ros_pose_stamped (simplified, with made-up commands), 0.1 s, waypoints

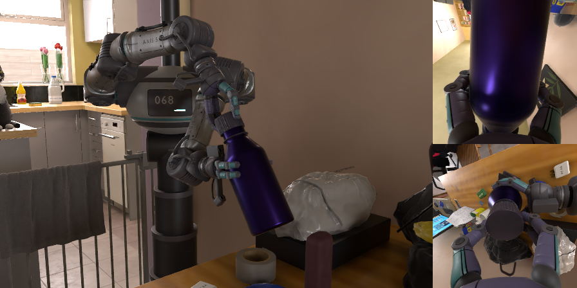R 463 113 1100, 41 35 -84, -75 -40 -53, 35, tips 0 -24 96, 8 23 97, -8 22 97. L 503 146 1029, 78 60 17, -61 79 1, 62, tips 0 37 96, 8 -37 97, -8 -36 97. Camera 1144 46 1174, -98 7 -16, 7 100 0
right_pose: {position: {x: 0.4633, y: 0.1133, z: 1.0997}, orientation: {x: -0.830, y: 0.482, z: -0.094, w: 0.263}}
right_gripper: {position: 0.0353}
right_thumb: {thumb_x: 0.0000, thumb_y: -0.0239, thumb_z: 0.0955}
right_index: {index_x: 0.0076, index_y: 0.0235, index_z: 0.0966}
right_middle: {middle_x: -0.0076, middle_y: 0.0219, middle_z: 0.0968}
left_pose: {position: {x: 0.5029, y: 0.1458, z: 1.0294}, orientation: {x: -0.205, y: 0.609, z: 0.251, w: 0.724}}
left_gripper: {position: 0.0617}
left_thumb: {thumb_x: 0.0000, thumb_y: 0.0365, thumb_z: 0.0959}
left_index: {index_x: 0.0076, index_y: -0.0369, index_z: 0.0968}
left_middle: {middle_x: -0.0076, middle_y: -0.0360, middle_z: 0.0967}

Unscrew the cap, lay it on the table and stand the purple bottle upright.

right_pose: {position: {x: 0.4550, y: 0.1079, z: 1.1157}, orientation: {x: -0.826, y: 0.490, z: -0.094, w: 0.263}}
right_gripper: {position: 0.0213}
right_thumb: {thumb_x: 0.0000, thumb_y: 0.0053, thumb_z: 0.0827}
right_index: {index_x: 0.0076, index_y: -0.0018, index_z: 0.0880}
right_middle: {middle_x: -0.0076, middle_y: -0.0028, middle_z: 0.0878}
left_pose: {position: {x: 0.5011, y: 0.1479, z: 1.0294}, orientation: {x: -0.204, y: 0.612, z: 0.251, w: 0.722}}
left_gripper: {position: 0.0470}
left_thumb: {thumb_x: 0.0000, thumb_y: 0.0045, thumb_z: 0.0904}
left_index: {index_x: 0.0076, index_y: -0.0080, index_z: 0.0928}
left_middle: {middle_x: -0.0076, middle_y: -0.0081, middle_z: 0.0928}
